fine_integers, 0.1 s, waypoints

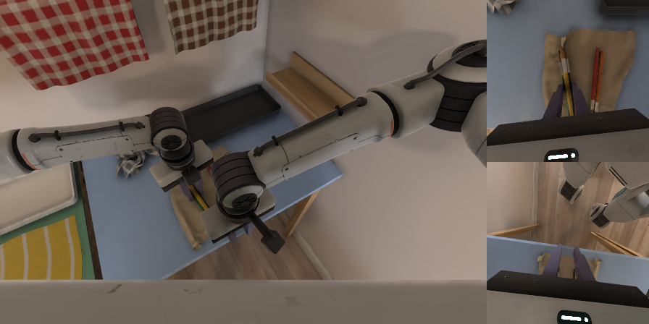R 286 8 58, 0 0 -100, -50 87 0, 29. L 405 135 28, 0 0 -100, 62 -79 0, 23. Base. Head 0 56. Camera 141 0 572, 56 0 -83, 0 -100 0
28565,820,5753,-8075,30343,-62,2911,40536,13493,2800,-29646,-10245,-13,2271,0,0,0,4,9758

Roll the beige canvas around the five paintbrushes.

28569,827,5749,-8070,30301,-58,2911,40976,12675,3126,-29893,-9645,15,1935,-21,0,-2,-27,9726
